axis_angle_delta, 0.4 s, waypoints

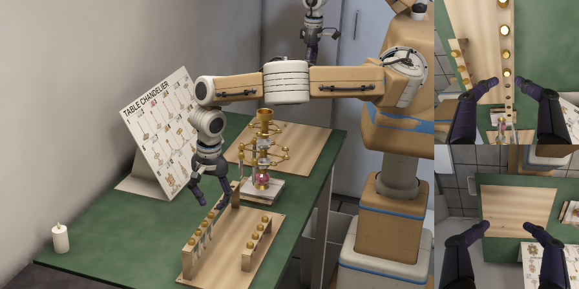R 340 -249 264, 0 0 -100, -1 100 0, 60, tips 0 -39 146, 0 38 147. L 418 430 128, 0 -7 -100, 100 -1 0, 27, tips 0 22 146, 0 -22 147. Base. Camera -62 1595 934, 33 -83 -45, -93 -37 0

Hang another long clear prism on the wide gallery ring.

right position: 0.0 -0.1 0.0; rotation: 0.97 -0.22 -0.06 0.3; gripper: 6.1; thumb: 0.0 -0.1 0.0; index: 0.0 0.0 0.0
left position: 0.0 0.0 -2.4; rotation: 0.21 0.96 0.21 0.2; gripper: 2.6; thumb: 0.0 -0.1 0.0; index: 0.0 0.0 0.0
base: 0.0 -0.1 0.0
